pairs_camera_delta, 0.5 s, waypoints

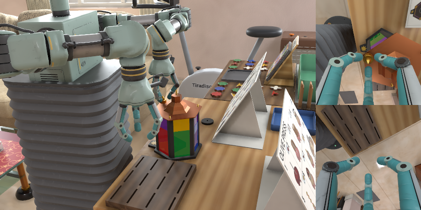R -49 71 831, 5 92 40, 15 39 -91, 44, tips 0 -30 147, 26 15 147, -26 15 147. L 19 -33 1218, 5 91 40, 100 -7 2, 30, tips 0 24 146, 20 -11 146, -20 -11 146. Base. Camera 1412, -6 -92 -40

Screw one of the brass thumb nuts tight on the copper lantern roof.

R: grip=+1 thumb thumb_x=+0 thumb_y=+1 thumb_z=+0 index index_x=+0 index_y=+0 index_z=+0 middle middle_x=+0 middle_y=+0 middle_z=+0 | L: position x=+1 y=+8 z=+3 rotation rx=-4.4 ry=-72.7 rz=-31.9 thumb thumb_x=+0 thumb_y=-1 thumb_z=+0 index index_x=+0 index_y=+0 index_z=+0 middle middle_x=+0 middle_y=+0 middle_z=+0 | base forward=+0 left=+0 turn_left=+0.0
